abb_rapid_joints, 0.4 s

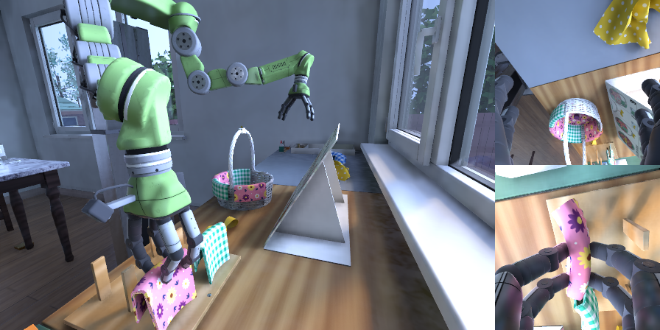R joints 24 32 19 38 150 103 -58, 601 -421 98, 7 0 -100, -100 -3 -7, 15, tips 19 -13 145, 18 18 146, -18 16 146, -18 -16 145. L joints 33 15 73 18 125 156 -106, 504 416 281, -5 -26 -97, 98 -18 0, 126, tips 18 74 147, 18 -74 147, -18 -74 147, -18 74 147. Torso joints 763. Base. Camera 871 -619 328, -51 83 -24, 86 51 -4
T_ROB_R: MoveAbsJ [24.2,32.4,18.9,38.0,149.5,103.3,-58.2], vmax, fine, tool0;
T_ROB_R: g_MoveTo 14.8;
T_ROB_R: Set_thumb [18.6,-13.1,145.5];
T_ROB_R: Set_index [18.4,17.7,145.7];
T_ROB_R: Set_middle [-18.4,15.7,145.8];
T_ROB_R: Set_ring [-18.4,-15.6,145.2];
T_ROB_L: MoveAbsJ [33.3,15.3,72.7,17.9,125.4,155.8,-106.0], vmax, fine, tool0;
T_ROB_L: g_MoveTo 126.1;
T_ROB_L: Set_thumb [18.4,74.0,146.6];
T_ROB_L: Set_index [18.4,-74.1,146.5];
T_ROB_L: Set_middle [-18.4,-74.1,146.5];
T_ROB_L: Set_ring [-18.4,74.1,146.5];
Set_torso [763.3];
Set_base [0.0,0.0,0.0];

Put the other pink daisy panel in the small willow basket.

T_ROB_R: MoveAbsJ [23.6,27.7,29.2,42.3,142.4,117.2,-63.3], vmax, fine, tool0;
T_ROB_R: g_MoveTo 0.0;
T_ROB_R: Set_thumb [18.7,16.9,127.4];
T_ROB_R: Set_index [18.4,-25.0,117.4];
T_ROB_R: Set_middle [-18.4,-26.3,117.9];
T_ROB_R: Set_ring [-18.4,25.0,118.4];
T_ROB_L: MoveAbsJ [33.2,15.3,72.6,17.9,125.4,155.7,-105.9], vmax, fine, tool0;
Set_base [0.1,-0.2,0.0];
